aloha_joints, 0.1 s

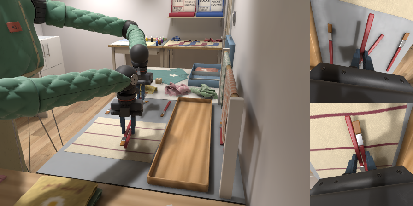R joints 64 54 -82 114 -110 84 -32, 674 -247 42, 0 0 -100, 100 3 0, 25. L joints 74 34 -91 111 -106 84 -21, 674 35 70, 0 -1 -100, -99 15 0, 11. Torso joints 716. Base. Camera 875 -1063 494, -11 92 -38, 99 12 -1
[1.296, 0.594, -1.595, 1.929, -1.851, 1.473, -0.372, 0.10, 1.119, 0.940, -1.428, 1.989, -1.913, 1.470, -0.553, 0.23, 0.716, 0.000, 0.000, 0.000]

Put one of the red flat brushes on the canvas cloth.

[1.294, 0.596, -1.591, 1.928, -1.851, 1.477, -0.331, 0.08, 1.115, 0.925, -1.425, 1.988, -1.928, 1.478, -0.479, 0.20, 0.716, 0.000, 0.000, 0.000]
